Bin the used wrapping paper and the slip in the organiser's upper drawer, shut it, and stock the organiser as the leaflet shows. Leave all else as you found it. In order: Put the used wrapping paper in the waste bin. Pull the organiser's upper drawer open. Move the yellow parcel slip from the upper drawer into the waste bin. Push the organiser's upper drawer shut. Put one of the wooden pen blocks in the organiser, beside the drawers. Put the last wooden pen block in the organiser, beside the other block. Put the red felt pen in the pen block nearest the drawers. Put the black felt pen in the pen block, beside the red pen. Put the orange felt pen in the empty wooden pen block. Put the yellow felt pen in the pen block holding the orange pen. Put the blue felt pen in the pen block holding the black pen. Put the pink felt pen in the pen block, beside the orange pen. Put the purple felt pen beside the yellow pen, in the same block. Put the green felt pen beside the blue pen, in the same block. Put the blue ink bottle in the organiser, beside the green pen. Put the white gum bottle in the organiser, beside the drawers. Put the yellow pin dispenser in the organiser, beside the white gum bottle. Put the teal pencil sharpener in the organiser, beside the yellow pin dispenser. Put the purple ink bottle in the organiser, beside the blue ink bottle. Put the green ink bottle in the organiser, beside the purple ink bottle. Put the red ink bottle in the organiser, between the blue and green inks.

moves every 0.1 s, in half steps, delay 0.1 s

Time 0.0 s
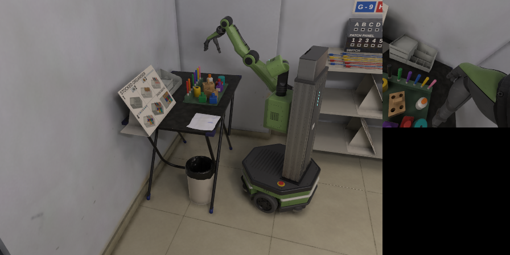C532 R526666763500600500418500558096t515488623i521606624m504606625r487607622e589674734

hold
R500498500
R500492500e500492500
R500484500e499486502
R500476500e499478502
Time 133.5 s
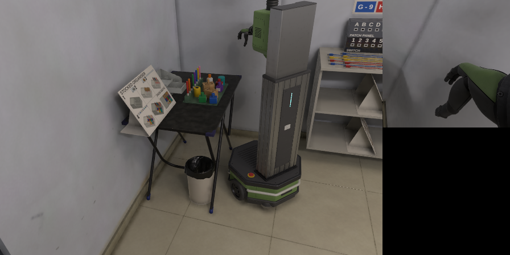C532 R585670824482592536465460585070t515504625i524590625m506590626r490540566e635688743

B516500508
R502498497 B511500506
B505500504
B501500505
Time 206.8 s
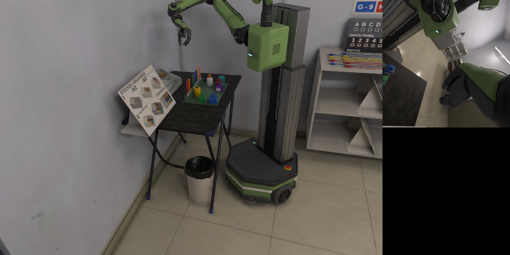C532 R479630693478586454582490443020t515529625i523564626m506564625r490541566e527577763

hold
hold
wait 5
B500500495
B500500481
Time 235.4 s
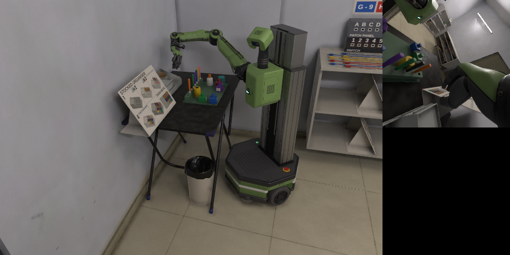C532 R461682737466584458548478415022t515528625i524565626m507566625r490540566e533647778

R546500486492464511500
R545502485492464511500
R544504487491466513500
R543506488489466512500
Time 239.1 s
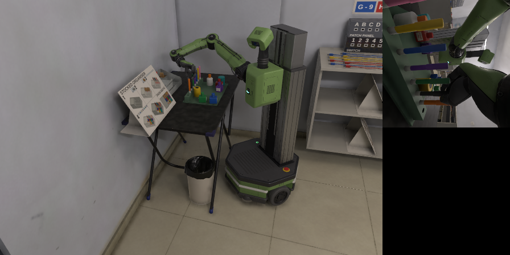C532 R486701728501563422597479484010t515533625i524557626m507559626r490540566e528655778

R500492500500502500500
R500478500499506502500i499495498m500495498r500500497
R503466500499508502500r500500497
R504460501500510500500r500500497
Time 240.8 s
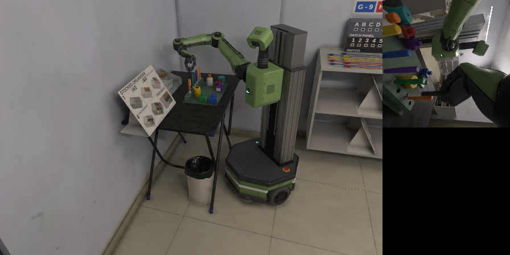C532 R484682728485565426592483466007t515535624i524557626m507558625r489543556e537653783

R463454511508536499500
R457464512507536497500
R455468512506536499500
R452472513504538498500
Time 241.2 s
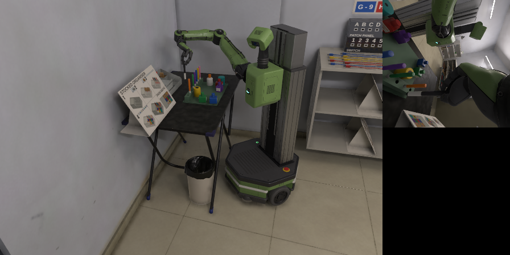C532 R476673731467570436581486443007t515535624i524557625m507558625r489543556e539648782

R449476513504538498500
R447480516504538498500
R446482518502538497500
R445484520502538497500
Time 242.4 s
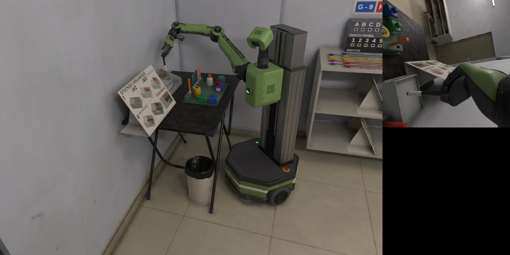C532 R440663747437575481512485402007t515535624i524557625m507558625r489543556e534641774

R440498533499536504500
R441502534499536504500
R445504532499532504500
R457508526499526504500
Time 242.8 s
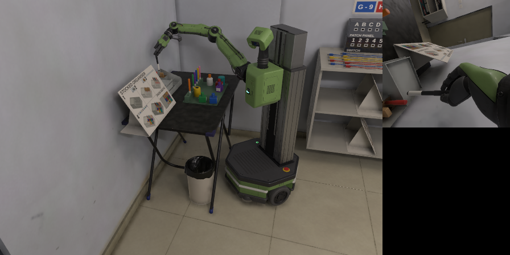C532 R428663754433574498486485402007t515535624i524557625m507558625r489543556e530640770

R470510518498518503500t502516495i498491497
R485506511499510502500
hold
hold
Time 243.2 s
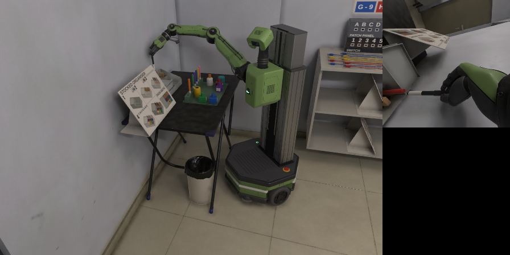C532 R421665759432573507473483405007t515535624i524557626m507558625r489543556e528641769

hold
hold
R497502500502500504500
R494508501504498508500
R496522502505496506500
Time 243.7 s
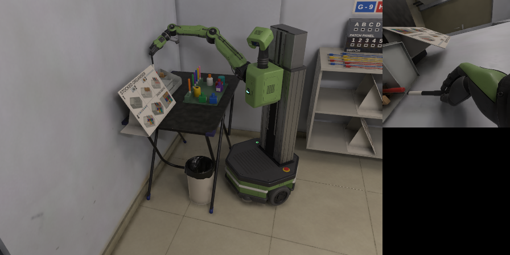C532 R420665759431572507474484405007t515535624i524557626m507558625r489543556e528641769

R497534500503494502500
R500546500502494501500
R500550500
R500552500500496500500
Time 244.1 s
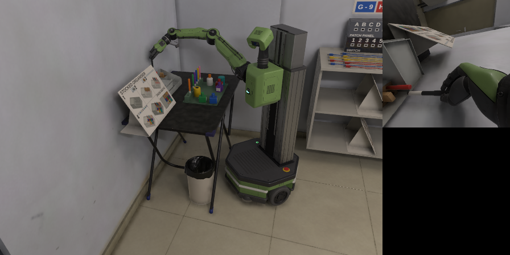C532 R420673760429570506478485404007t515535624i524557626m507558625r489543556e528644771

R500552500
R497548500
R497540500
R500524500
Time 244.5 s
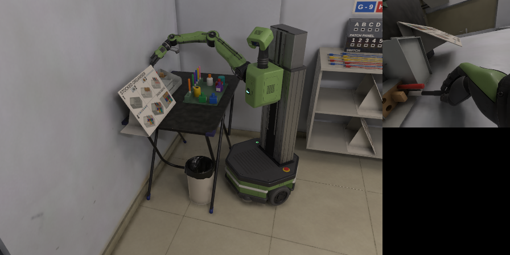C532 R419683760429570505479486403007t515535624i524557626m507558625r489543556e528649775

R501508498
hold
hold
hold
R500502500
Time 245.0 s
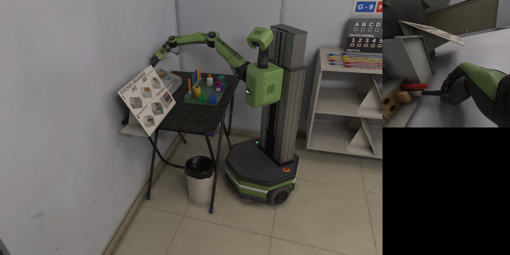C532 R419685760429570505479486403007t515535624i524557626m507558625r489543556e528650775

R501506498
R501510498
R502510501
R502510501
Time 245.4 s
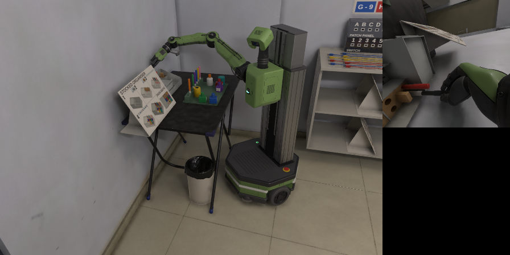C532 R419687760429570505479485403007t515535624i524557626m507558625r489543556e528651776

R501510498500500500500
R501506498
hold
hold
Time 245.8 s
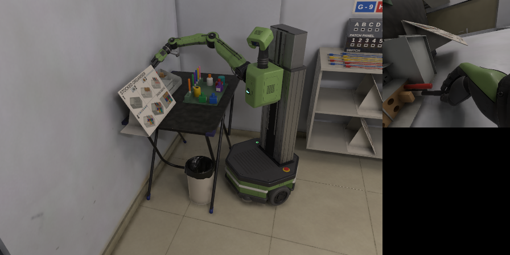C532 R419688760429570505479485403007t515535624i524557626m507558625r489543556e528652776

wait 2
R501518498
R501536498
R500546500
R500544500500502500500
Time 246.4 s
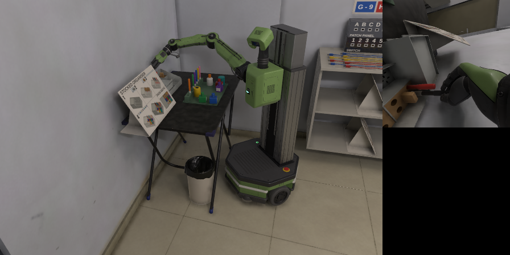C532 R419692759429570505479485403007t515535624i524557626m507558625r489543556e528653777

R500536500t501516495
R500528500500502500500
hold
R501504498
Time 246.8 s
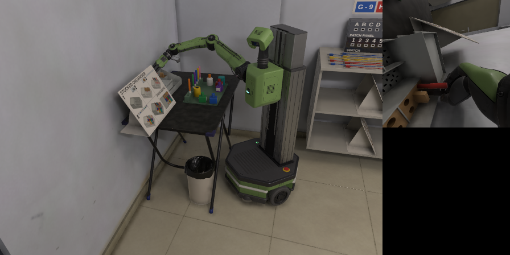C532 R419700760429570506478485404007t515535625i524557626m507558625r489543556e528657779

hold
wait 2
Rt501511497i499494498m499495498
Rt500503499i500498499m500499499
Rt500499500i500501500m500501500
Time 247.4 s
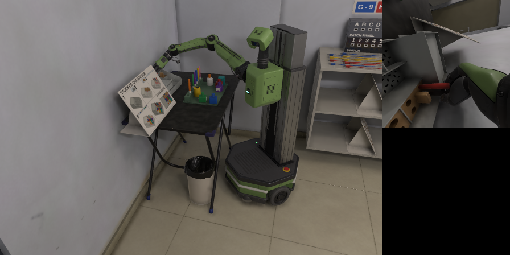C532 R419701760429570506478485404008t515535625i524557626m507558625r489543556e528657779

Rt500498500i500502500m500502500
Rt500497500i500504500m500503500
Rt500496500i500505500m500504500
Rt500496500i500506500m500505500r500498505
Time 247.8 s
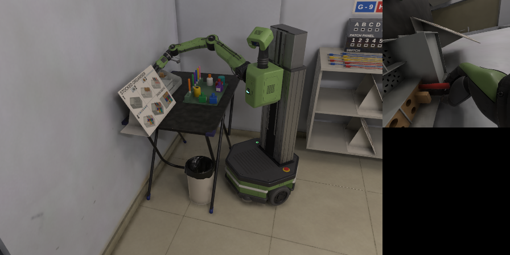C532 R419700760429570506478485404013t515532625i524559626m507560625r489543556e528657779

Rr501497506
Rr501498507
Rr500500505
R500496500r500500504
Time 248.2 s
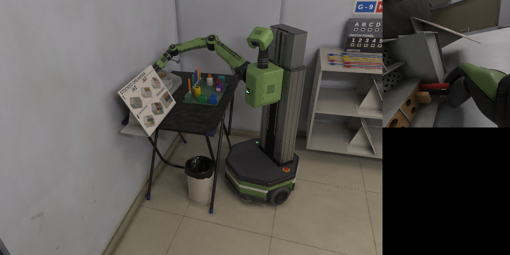C532 R419700760429570506478485404022t515528625i524565626m507565625r490540562e528657779

R500478500
R500460500499498502500
R502450497
R505452489500494500500
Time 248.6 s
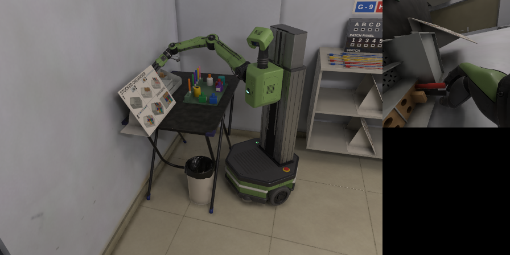C532 R419696760429570505478485404022t515528625i524565626m507565625r490540566e528655778

R515466464503486500500
R528480436504476501500
R541492418503470502500
R550496413503466502500
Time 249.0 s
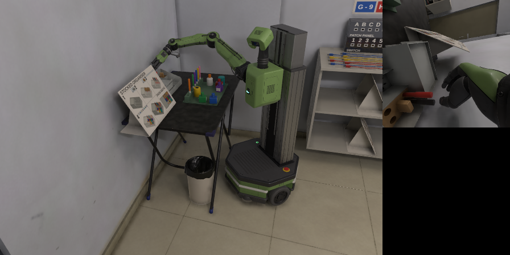C532 R422689752428570499488486402022t515528625i524565626m507565625r490540566e529651777

R557498413503464502500
R560500415503464502500
R565502419505464503500
R568502421504464505500
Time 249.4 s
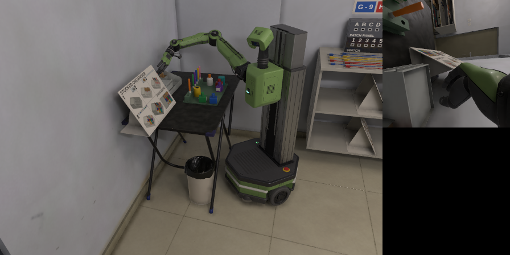C532 R433688733429569483513489401022t515528625i524565626m507565625r490540566e532648777

R573502424504464505500
R575504428502464504500e515496506
R572504436502466504500
R567500444502470504500
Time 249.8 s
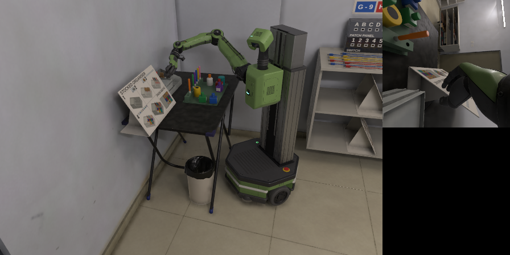C532 R448689716433567467538493408022t515528625i524565626m507565625r490540566e535647778

R556506459500476503500
R538502473500482503500
R521500488
hold
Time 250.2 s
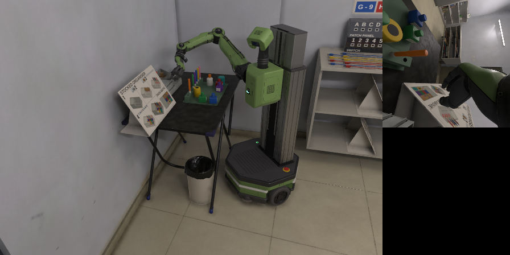C532 R459689707438565457554495416022t515528625i524565626m507565625r490540566e537645779

hold
hold
hold
B500500498
B500500487
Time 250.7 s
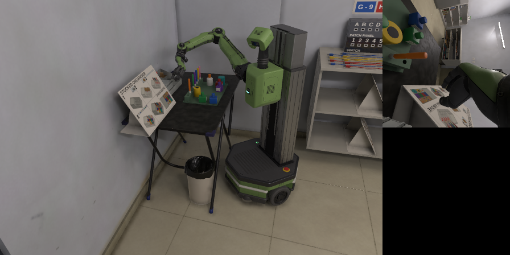C532 R460689706439566456555495417022t515528625i524565626m507565625r490540566e537645779

B500500470
R500500503 B500500453
B500500446
B500500450
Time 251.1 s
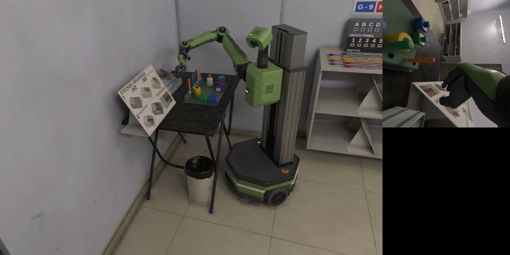C532 R463689721435566462547495412022t515528625i524565626m507565625r490540566e544645784

B500500464
B500500483
R500500497
hold
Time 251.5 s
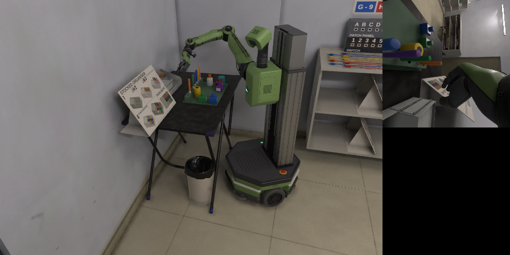C532 R467689733432565468539495408022t515528625i524565626m507565625r490540566e556645790

hold
hold
hold
R511496488502496501500t500497500i500503500m500503500
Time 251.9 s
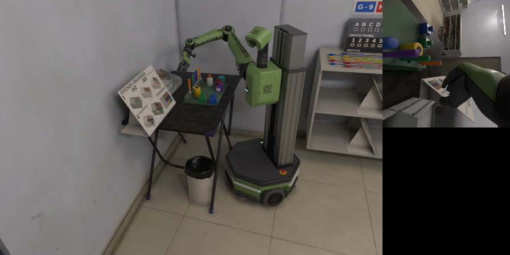C532 R467689733432566468539495408022t515528625i524565626m507565625r490540566e556645790

R525494476500490503500
R541492463502484504500
R551492455502480504500
R555496453504478505500
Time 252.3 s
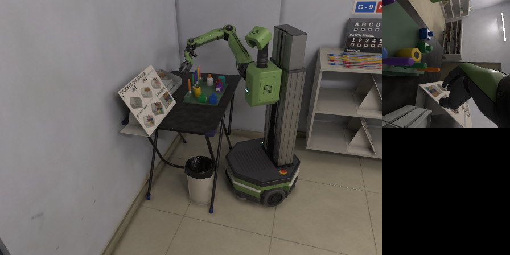C532 R473688727433565463547497412028t514525625i524568626m507568626r490540566e557644790

R556502456504478505500
R543508467503482502500
R529514479502488501500
R514510490500494500500
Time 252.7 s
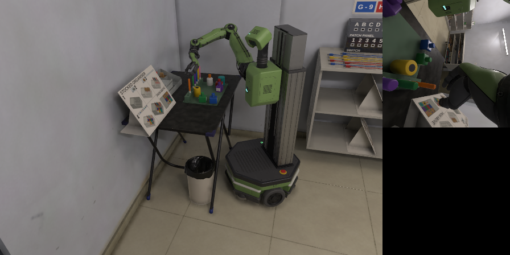C532 R483689718437564456558501419028t514525625i524568626m507568626r490540566e559642790

R505504496
hold
hold
hold
R500514503498496499500
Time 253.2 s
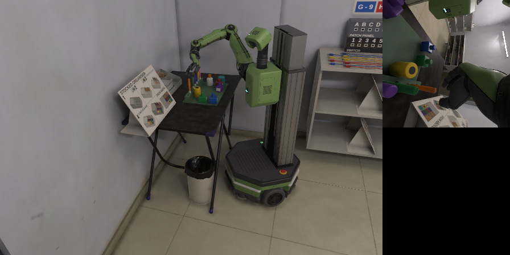C532 R484690717438564455559501420028t514525625i524568626m507568626r490540566e560644790

R502526504500492497500
R500536503501490498500
R500538500500492500500
R500536500500494500500
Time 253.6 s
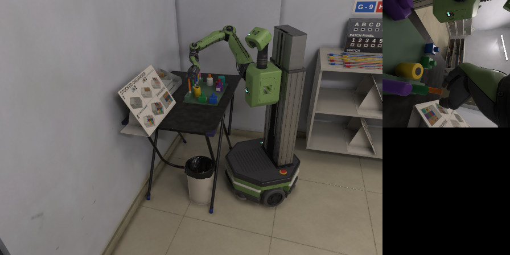C532 R484695718441564451564500423028t514525625i524568626m507568626r490540566e558646790

R500528500500494500500
R500516500
hold
hold
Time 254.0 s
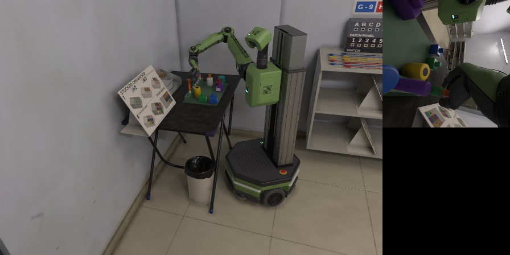C532 R484700718442564449566500425028t514525625i524568626m507568626r490540566e555648791

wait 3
Rt501507500i500495500m500495500
Ri500494500m500494500
Rt500507500i500494500m500494500
Rt500506500i500494500m500494500
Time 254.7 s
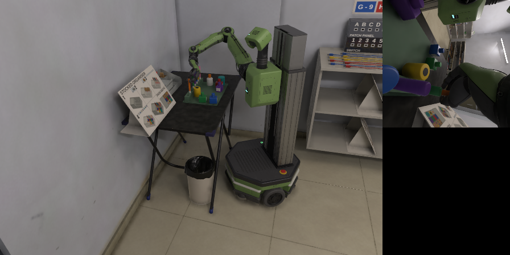C532 R484700718442564449566500425017t515531625i524563626m507563626r490540566e555648791

Rt500506500i500494500m500494500
Rt500506500i500494500m500494500
Rt500504499i499498499m499498499
Rt501509497i499497498m499497498r500500499
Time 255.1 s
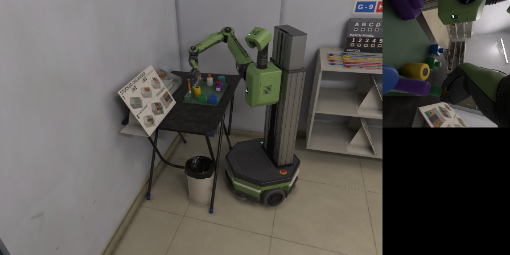C532 R484700718442564449566500425009t515534626i525558626m507558627r490540566e555648791

Rt501513495i498495498m499496497r500500497
hold
R501498498t501511496i499494498r500500497
R501486498500502500500t501510497m500495498r500500497
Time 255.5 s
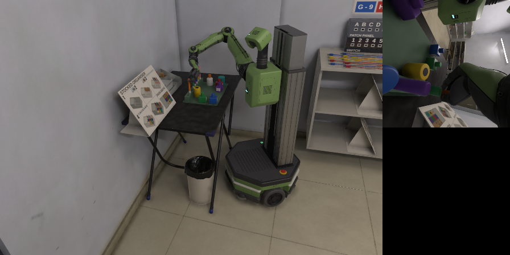C532 R484700718442564449566500425008t515536624i524559626m506559626r490540563e555648791

R500470500500506500500
R500460500500508500500r500500497
R501458498500508500500
R501462498500508500500r500501497
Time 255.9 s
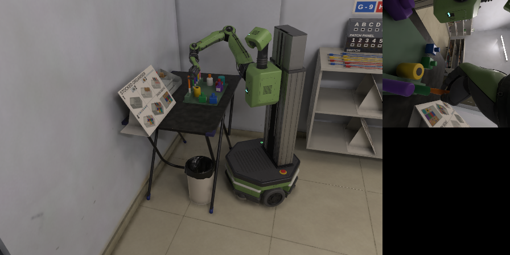C532 R484694718441564452563500422008t515536625i524559626m506559625r490540559e557646790

R501470498500508500500
R501482498
Rr500501499
hold
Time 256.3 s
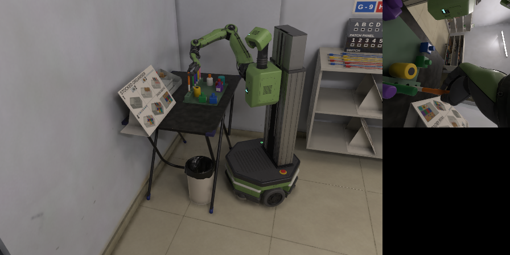C532 R484689718438564454560500420008t515536625i524559626m506559625r490541557e560643790

hold
R500500500r500501499
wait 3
R497480505499504502500t501512496i498493498m500494498
R489458512499510502500t501516495i498492497m500493497
R476440527500518500500i498491497
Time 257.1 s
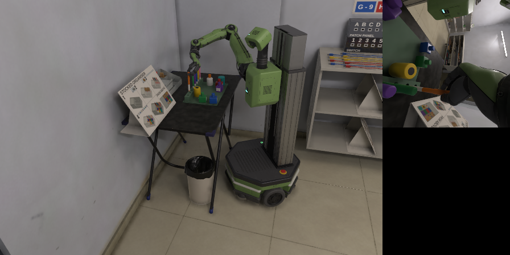C532 R484687718438564455559500419008t515536625i524559626m506559625r490543556e561643790

R462434539500526500500t502516494
R449438552498530499500
R437446561498534496500
R430460568497536493500
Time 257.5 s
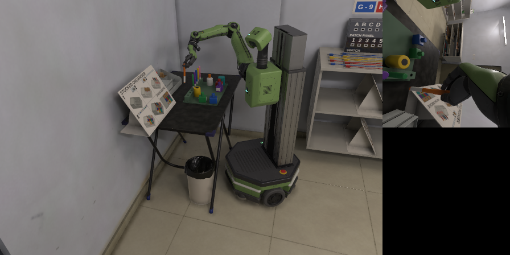C532 R477675727431564465544499410007t515536624i523559626m506559626r490543556e564639788

R428470571496538492500
R426478573496538492500
R428486574497536493500
R428492577499536494500
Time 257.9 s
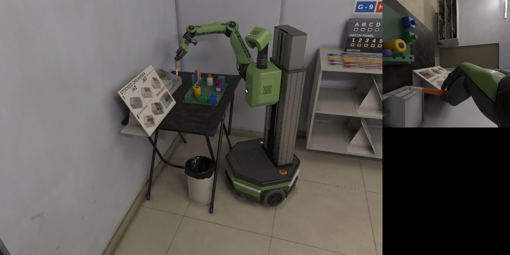C532 R462668742428567482519495402007t515536624i523559626m506559626r490543556e560637785

R429498580500536493500
R431504581500536493500
R433508580502536494500
R435510584503536495500
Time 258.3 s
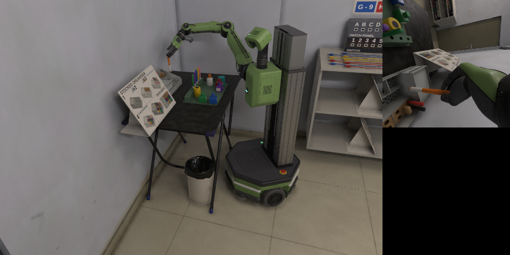C532 R448668760430571500493494400007t515536624i523559626m506559626r490543556e552636781

R439514587503536495500
R444516583505534496500
R451514576504532498500
R463508559506526499500
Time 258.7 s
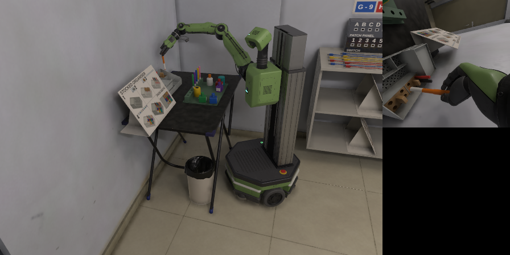C532 R436671779435574519468496405007t515536624i523559626m506559626r490543556e542639777

R474502543504518501500
R485500521502510501500t502515495m499492496
R494500508
hold
